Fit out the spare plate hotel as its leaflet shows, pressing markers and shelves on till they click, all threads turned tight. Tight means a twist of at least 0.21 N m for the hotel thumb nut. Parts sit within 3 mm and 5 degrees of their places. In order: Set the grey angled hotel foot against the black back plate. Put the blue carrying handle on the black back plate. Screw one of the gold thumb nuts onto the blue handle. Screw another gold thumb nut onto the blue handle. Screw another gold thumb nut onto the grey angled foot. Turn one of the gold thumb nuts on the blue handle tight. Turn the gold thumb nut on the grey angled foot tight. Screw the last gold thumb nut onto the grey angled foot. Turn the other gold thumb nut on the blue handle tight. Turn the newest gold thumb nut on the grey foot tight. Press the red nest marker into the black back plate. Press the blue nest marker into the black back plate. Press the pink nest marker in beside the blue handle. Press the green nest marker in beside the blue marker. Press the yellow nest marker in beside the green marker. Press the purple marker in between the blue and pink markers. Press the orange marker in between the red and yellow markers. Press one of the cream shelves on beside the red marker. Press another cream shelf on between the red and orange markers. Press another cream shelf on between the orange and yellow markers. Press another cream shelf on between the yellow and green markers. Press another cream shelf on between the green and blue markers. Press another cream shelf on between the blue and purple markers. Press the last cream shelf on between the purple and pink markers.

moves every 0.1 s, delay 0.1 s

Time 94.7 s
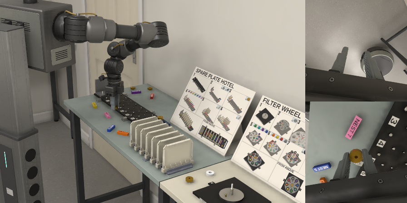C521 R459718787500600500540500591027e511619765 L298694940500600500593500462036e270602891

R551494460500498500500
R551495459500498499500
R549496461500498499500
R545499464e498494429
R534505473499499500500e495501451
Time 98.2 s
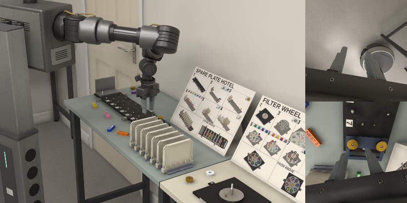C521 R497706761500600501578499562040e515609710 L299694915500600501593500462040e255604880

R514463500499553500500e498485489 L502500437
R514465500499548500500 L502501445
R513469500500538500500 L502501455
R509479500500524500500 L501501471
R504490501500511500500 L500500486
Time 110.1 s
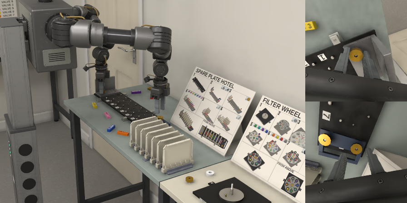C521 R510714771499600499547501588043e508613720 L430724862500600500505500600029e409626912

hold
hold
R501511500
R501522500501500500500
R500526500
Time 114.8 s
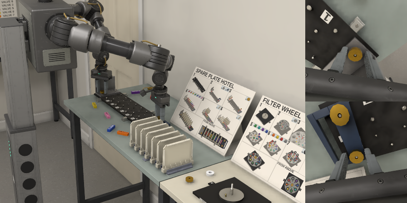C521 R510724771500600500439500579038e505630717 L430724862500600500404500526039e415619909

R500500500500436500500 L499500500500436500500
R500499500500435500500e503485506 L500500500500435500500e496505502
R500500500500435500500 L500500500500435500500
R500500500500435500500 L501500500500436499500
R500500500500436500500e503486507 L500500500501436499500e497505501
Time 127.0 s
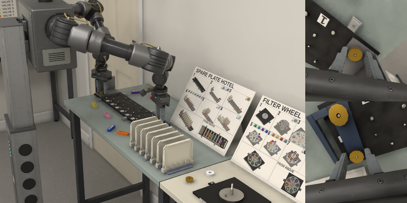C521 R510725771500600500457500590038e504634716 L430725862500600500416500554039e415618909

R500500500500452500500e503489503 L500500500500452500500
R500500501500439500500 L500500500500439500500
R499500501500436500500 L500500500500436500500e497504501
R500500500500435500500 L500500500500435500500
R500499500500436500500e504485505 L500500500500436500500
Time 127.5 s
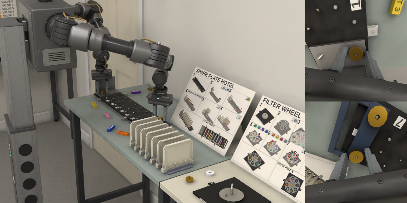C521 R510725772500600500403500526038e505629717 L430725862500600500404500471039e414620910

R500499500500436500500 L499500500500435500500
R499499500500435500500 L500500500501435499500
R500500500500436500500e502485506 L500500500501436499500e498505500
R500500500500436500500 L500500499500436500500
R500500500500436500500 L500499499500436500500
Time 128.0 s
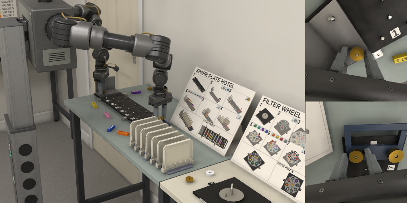C521 R510725771500600500444500417038e507621721 L430725862500600500496500400039e411624911

R500500500500436500500e502485508 L500500500500436500500e497504501
R500499500500435500500 L499500500500435500500
R500499500500435500500e501492505 L500500500500435500500
R500500500500435500500e500498500 L499500500500435500500
R500500499500436500500e500500499 L500500500501436500500
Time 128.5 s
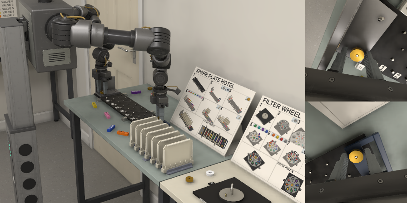C521 R510725772500600500550500413038e507616724 L430725862500600500588500453039e409626912

R500500499500436500500e500501499 L500500499500436500500
R500500500500436500500e500500499 L500500499500436500500
R500500500500436500500e500500499 L500500500500435500500
R500499501500435500500e500499501 L500499500500435500500
R499500500500435500500e500500500 L500500500500435500500
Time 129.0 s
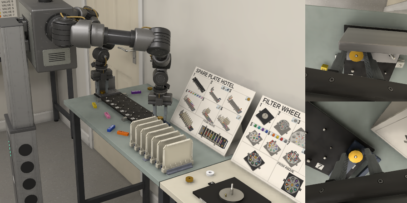C521 R510725771500600500600500496038e507616724 L430725862500600500587500550039e408628912

R500500500500435500500e500501499 L500500500500436500500
R500500499500435500500 L500500500500435500500
R500501500500437500500 L500500500500437500500
R500500500500447500500 L500500500500447500500e499502499
R500500500500460500481 L500500500500460500480
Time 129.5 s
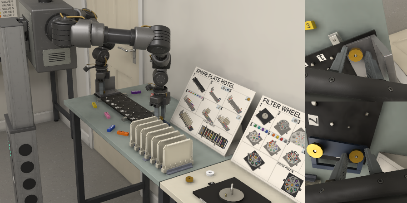C521 R510725771500600500542500591038e507613726 L430725862500600500487500599039e406631912

R500500500500478500500 L500500500500478500500
L500501500500491500500
R500500500500499500500
hold
hold
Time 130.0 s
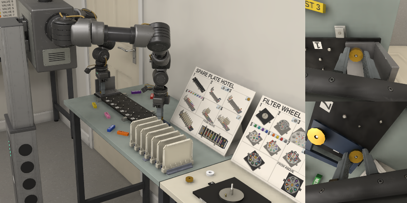C521 R510725771500600500523500597029e507612727 L430725862500600499467501594029e405631912

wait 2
R500500499500525500500 L499500501501526500500
R500500499500550500500 L499500501501551500500
R500500500500564500500 L499500501501564500500
R500500500500564500500 L499500501501565500500e506493499
R500500500500564500500 L499500501501565500500
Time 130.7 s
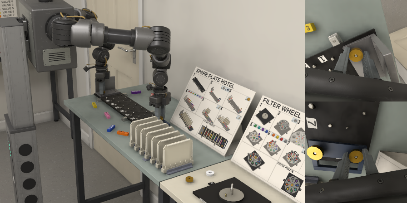C521 R510725771500600500570500571029e507616724 L430725862500600499521500598029e406631912

R500500500500564500500 L499500501501565500500
R500500500501565500500 L499500501501565500500
R500500500501565500500 L499500500501565500500e505495499
R500500500501565500500 L499500500500564500500
R500500500500565500500 L499500500500565500500e505493499
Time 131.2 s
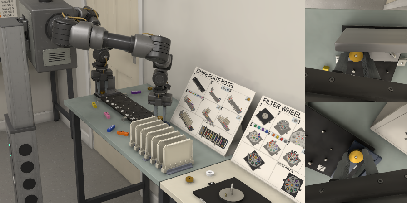C521 R510725771500600500591500458029e506625719 L431725862500600500599500512029e408628911

R500500500500565500500 L499500500500565500500
R500500500500565500500e497511495 L498500500500565500500
R500500500500565500500 L498500500500565500500
R500500499500565500500 L498500500500565500500
R501500499501564500500e499504497 L498500501500565500500e504493500
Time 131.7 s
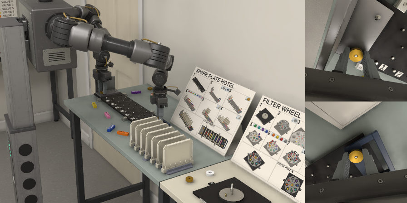C521 R510725772500600500500500400029e505631717 L431725862500600500554500416029e410625911

R501500499500564500500 L498500501500565500500
R501500499500564500500e501498500 L498500501500565500500
R501500499500564500500 L498500501500564501500
R500500499500565500500e501497500 L498500501500565501500
R500500499500566500500 L498500502500565501500
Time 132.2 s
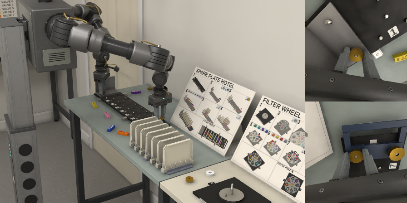C521 R510725772500600501411500455029e504632716 L431725862500600500448500414029e413622910

R500500499500565500500e501496501 L498500502500565501500e505492499
R500500499500565500500 L498500502500565501500
R500500499500564500500e501497500 L498500502500565501500
R500500499500563500500 L498499502501563501500
R500500499500552500500 L498499502501552501500
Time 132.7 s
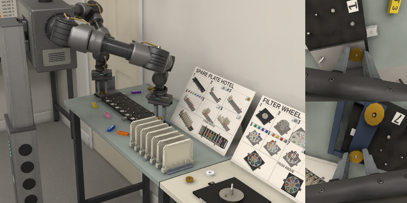C521 R510725772500600501421500562029e504632716 L431725862500600500401501510029e415620910

R500500499500539500510e498506498 L499499502501539501510
R500500499500523500509 L499499502501522501509
hold
L500500500500501500500
R499500500500496500500 L500500499500496500500
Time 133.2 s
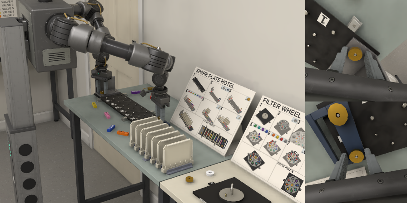C521 R510725771500600500459500591038e504634715 L430725862500600500416500554038e415619909

R499500500500476500500 L500500500500476500500e500500500
R499499501500455500500 L500500500500455500500
R500499501500442500500 L500500500500442500500
R500499500500440500500e504486506 L499500500500439500500
R500500499499440500500 L499500500500439500500
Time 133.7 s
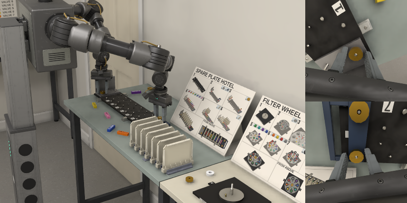C521 R510725771500600501414500551038e505630717 L430725862500600500400500496038e414620910

R500499500500439500500 L500500500500438500500e497504501
R500500501500440500500 L500500500501439500500
R500500500500440500500 L500499500501439500500
R500499500500440500500e503484508 L500500499500439500500
R499499500500439500500 L500500500500438499500
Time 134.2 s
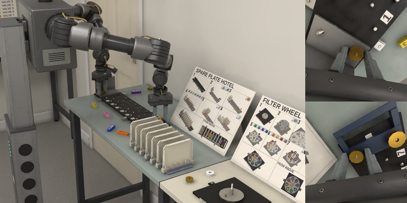C521 R510725771500600500413500451038e506623720 L430725862500600500455500411038e412623911

R500499500500440500500 L500500500500438500500e497504501
R500500500500440500500 L500500500500439500500
R500500500500440500500 L500500500500439500500
R500500500500440500500 L499500500501439500500
R500499500500440500500e501493504 L499500500501440500500e499503500
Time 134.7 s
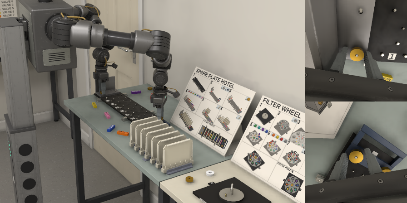C521 R510725771500600500499500400038e507617724 L430725862500600500557500418038e409626911

R500499500500440500500e500497500 L500500500500439500500
R499500500500440500500 L500500500500439500500
R500500499500440500500e500499499 L500499500500439500500
R500499500500440500500 L500500500500439500500
R500500499500442500500e500503496 L500500500500439500500
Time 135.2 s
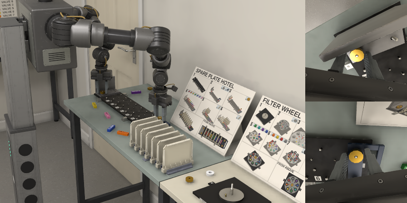C521 R510725771500600500586500449038e507615724 L430725862500600500600500509038e408628912

R500500501500453500500 L500500499500438500500
R500500500500468500481 L500500500501438500500e499504500
R500500500500484500500 L500499500501439500500
L500500500500442500500
R500501500 L500500500500453500500e498502501
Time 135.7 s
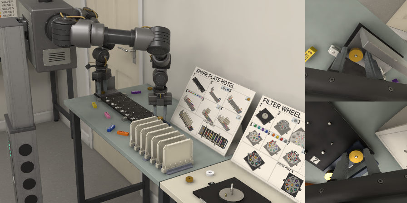C521 R510725771500600500600500506027e507615725 L430725862500600501541500591038e406631912

R500501500500500500500 L500500500500468500481
L500500500500483500500
L500501500
L500501501
hold
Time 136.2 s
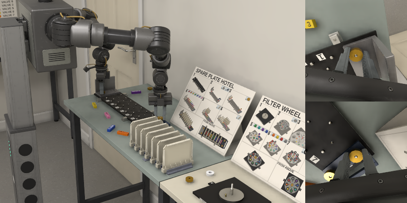C521 R510725771500600500600500507027e507615725 L430725862500600500501500600027e406631912

hold
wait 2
R500501500500523500500 L500501501500525500500
R500501500500547500500 L500501501500549500500
R500501500501560500500 L500501501500563500500e504493500
R500501500501561500500 L500501501500565500500
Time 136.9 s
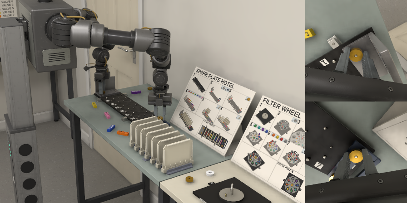C521 R510725771500600500595500468027e507619722 L430725862500600500541500591027e407630912

R500501500501561500500 L500501500500565500500
R500501500500561500500 L500501500500564500500
R500501500500561500500 L499501500500564500500
R500500500500561500500 L499501500500565500500e504494499
R501500500500561500500 L499501500500564500500
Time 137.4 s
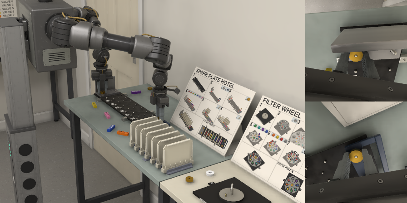C521 R510725771500600500519500402027e506626719 L431725862500600500600500504027e408627911

R501500499500561500500 L499501500500564500500
R501500499500561500500e497512494 L498501500500564500500
R501500499500560500500 L498501500500564501500
R500500499500561500500e499504497 L498501500500565501500e505493499
R500500499500560500500e500500498 L498501500500564501500
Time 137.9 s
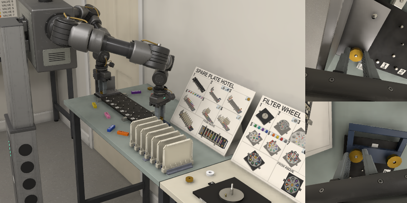C521 R510725772500600500424500434027e505632717 L431725862500600500548500412027e410625911

R500500499500560500500 L497501501500564501500
R500500499500560500500e500501498 L497501501500564501500
R500500499500560500500e500499499 L497501501500564501500
R500500499500558500500e501496499 L497501502500561500500
R500500499500547500500 L497501502501549500500
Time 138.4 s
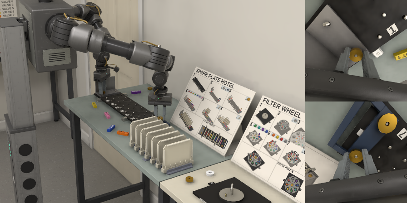C521 R510725772500600500405500532027e505631717 L431725862500600500444500417027e412622910

R500500499500533500500 L498501502501535501500
R500500499500518500500 L498500502501519501500
hold
hold
hold
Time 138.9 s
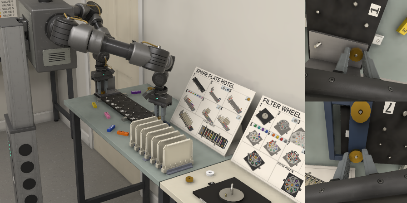C521 R510725772500600501424499565027e504632716 L431725862500600500416500445027e413622910

R500500499500502500515 L498500502500503500515
hold
hold
hold
L500500500
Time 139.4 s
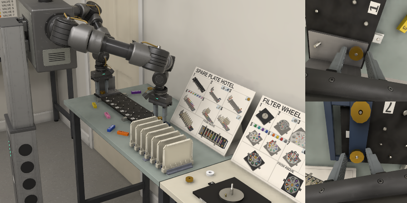C521 R510725771500600501425499566042e504632716 L430725862500600500415500447042e412622911

hold
R500494500e502493501 L500493499
R500482500e506479501 L500481500
R499468496500498500500e509465496 L509469504500494500500
R497457487500494500500e509457486 L522463510499484499500
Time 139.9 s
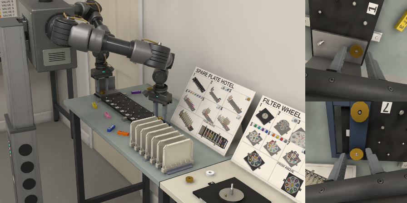C521 R510719771500600501425499566042e506625715 L431718863500600500416500446042e413616911

R495455473500487500497e507454475 L538469516497470497504
R494459459500479500500e503459461 L550485521496456495500e493487506
R492467449499472500500e498461452 L556500524495446493500e497502501
R491472443499467501500e493466447 L556506525497441492500e502509498
R490477441499465501500e488473444 L553508525498440491500e507513494
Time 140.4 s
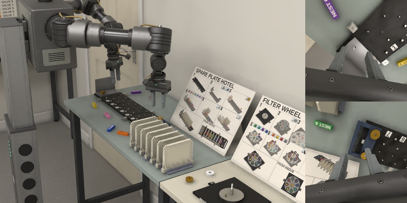C521 R507700751501600500406500533039e507605696 L455712873511599498477500403042e411611913

R489478441500464501500 L551508525500440490500e514513489
R490479442500466500500 L550508526503441490500e521515483
R491479443500469500500 L550508527505441491500e530518474
R492483451499476500500 L550509527506442492500e538517465
R493486461499483501500 L552510528507443494500
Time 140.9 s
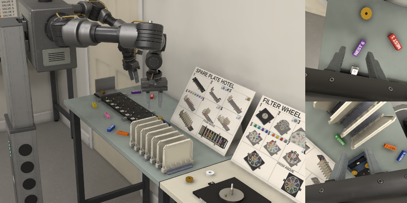C521 R502689723501600501402501480039e496597667 L480716887518597518571500430046e423619903

R496491475499490501500 L548509526507452495500
R499496488 L539508521506465497500
R500499498500499500500 L525505514505479498500
L511502506503491499500
hold
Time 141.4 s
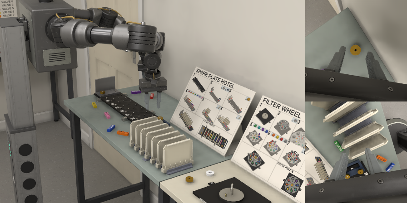C521 R502687716500600501404500471039e492597661 L496719896508594533597500477046e438625884

L499500501500500500500
L499500500500500500500
L500502500
L500509500
L499517500
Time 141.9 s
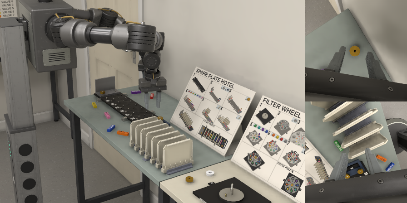C521 R501687717500600501404500471039e492597661 L496720896508594533597500477046e438626883

L499523500
L500523499
L500519499
L500514500500500500460
L500508500500500500460
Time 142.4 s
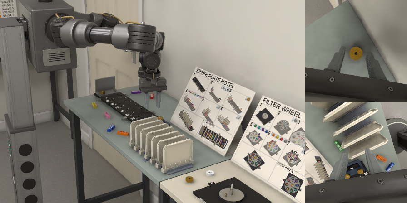C521 R501687717500600501404500471039e492597661 L496730896507594533597500477044e439633878

L500504500500500500460
L500500500500500499471
hold
L500500501500500500500
hold
